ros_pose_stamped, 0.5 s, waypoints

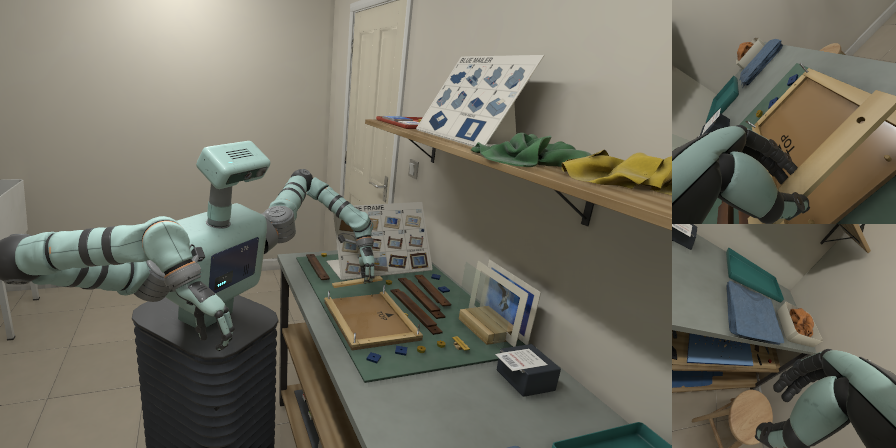R 407 -357 1154, 0 0 -100, 100 3 0, 33, tips 13 17 105, 20 62 105, 6 62 105. L 299 459 929, 0 -1 -100, -80 59 -1, 19, tips 12 -21 105, 20 -53 105, 5 -53 105. Base. Camera 960 -846 1635, -49 81 -33, 84 54 5
right_pose: {position: {x: 0.4073, y: -0.3567, z: 1.1536}, orientation: {x: -0.696, y: -0.718, z: 0.000, w: 0.000}}
right_gripper: {position: 0.0328}
right_thumb: {thumb_x: 0.0128, thumb_y: 0.0165, thumb_z: 0.1046}
right_index: {index_x: 0.0201, index_y: 0.0621, index_z: 0.1050}
right_middle: {middle_x: 0.0056, middle_y: 0.0618, middle_z: 0.1051}
left_pose: {position: {x: 0.2994, y: 0.4594, z: 0.9294}, orientation: {x: -0.450, y: 0.893, z: -0.003, w: 0.000}}
left_gripper: {position: 0.0189}
left_thumb: {thumb_x: 0.0121, thumb_y: -0.0212, thumb_z: 0.1052}
left_index: {index_x: 0.0197, index_y: -0.0527, index_z: 0.1053}
left_middle: {middle_x: 0.0050, middle_y: -0.0528, middle_z: 0.1052}
base: {forward: 0.0000, left: 0.0000, turn_left: 0.000}

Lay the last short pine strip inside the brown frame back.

right_pose: {position: {x: 0.4080, y: -0.3570, z: 1.1535}, orientation: {x: -0.698, y: -0.716, z: 0.000, w: 0.000}}
right_gripper: {position: 0.0326}
right_thumb: {thumb_x: 0.0128, thumb_y: 0.0169, thumb_z: 0.1038}
right_middle: {middle_x: 0.0055, middle_y: 0.0613, middle_z: 0.1051}
left_pose: {position: {x: 0.2946, y: 0.4646, z: 0.9277}, orientation: {x: -0.425, y: 0.905, z: -0.002, w: -0.001}}
left_gripper: {position: 0.0041}
left_thumb: {thumb_x: 0.0135, thumb_y: -0.0384, thumb_z: 0.1009}
left_index: {index_x: 0.0193, index_y: -0.0449, index_z: 0.1034}
left_middle: {middle_x: 0.0046, middle_y: -0.0469, middle_z: 0.1028}
base: {forward: 0.0000, left: 0.0001, turn_left: 0.000}
